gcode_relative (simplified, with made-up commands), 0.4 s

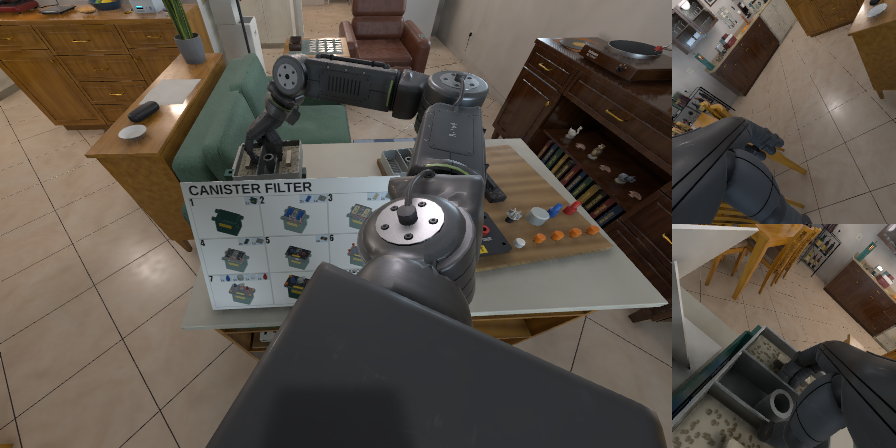R 464 -445 1026, -6 0 -100, 87 49 -5, 40, tips 12 14 105, 20 66 105, 5 66 105, -9 35 48, -18 34 43. L 515 242 1244, 0 0 -100, -100 0 0, 81, tips 13 10 103, 18 -89 104, 3 -90 105, -11 -90 102, -24 -88 86. Base. Head -63 52. Camera 87 -69 1404, 28 -55 -79, -89 -45 0

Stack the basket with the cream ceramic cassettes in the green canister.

T1 G91 G1 X8.9 Y15.1 Z-16.0 A-0.4 B-0.1 C0.0 S25.0
T2 G91 G1 X0.3 Y0.1 Z-0.2
